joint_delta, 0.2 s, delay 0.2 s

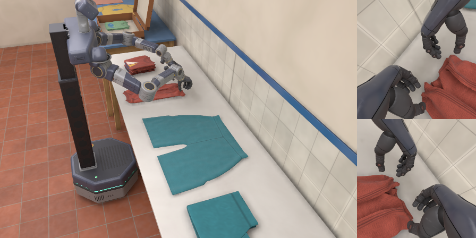R joints 35 71 -85 71 73 -50 3, 621 -108 56, -2 7 -100, 84 55 2, 32, tips 15 24 124, 21 70 125, 4 70 125, -13 71 122, -28 73 109. L joints 22 73 -88 69 62 -49 26, 622 24 56, -2 -7 -100, -89 46 -2, 32, tips 14 -23 125, 21 -70 126, 4 -71 125, -13 -71 122, -28 -73 109. Torso joints 542. Base. Camera -24 -1840 1226, 26 74 -62, 95 -33 1

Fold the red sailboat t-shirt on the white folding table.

R501510509504506487500501t500499500i500500500m500500500r500500500l500500500 L502509509504509488495501t500500500i500499500m500500500r500500500l500499500 B500500500
